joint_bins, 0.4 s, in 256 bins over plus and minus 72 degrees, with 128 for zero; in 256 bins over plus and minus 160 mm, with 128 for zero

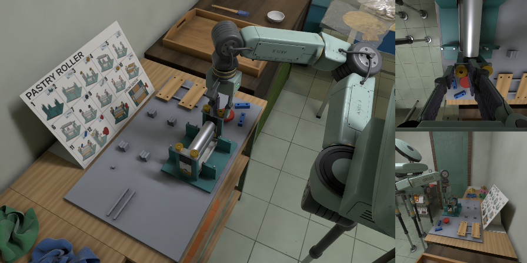R joints 87 106 -67 117 -65 102 -53, 577 -161 175, 0 0 -100, 100 -2 0, 27. Torso joints 620. Camera 345 428 845, 29 -56 -77, -88 -47 0

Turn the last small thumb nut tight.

128 128 128 128 128 128 42 59 128
